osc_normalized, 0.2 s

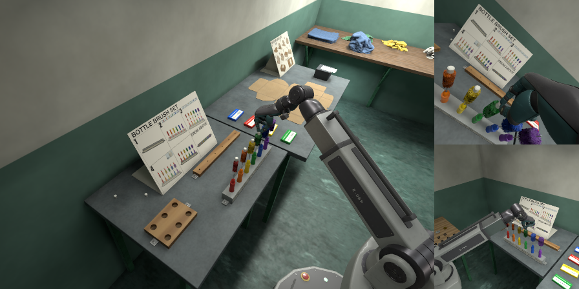R 640 -216 242, 1 0 -100, 100 3 1, 0, tips 16 42 121, 21 54 121, 6 37 87, -9 31 79, -18 32 71. Base. Camera 353 583 874, 39 -64 -66, -82 -57 6

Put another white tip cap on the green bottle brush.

[-0.001, -0.003, 0.066, 0.000, 0.000, 0.000, 1.00, -0.001, 0.006, -0.005, 0.001, 0.013, 0.002, 0.000, 0.000, 0.000, 0.000, 0.000, 0.000, 0.000, 0.000, 0.000, 0.000, 0.000, 0.000]
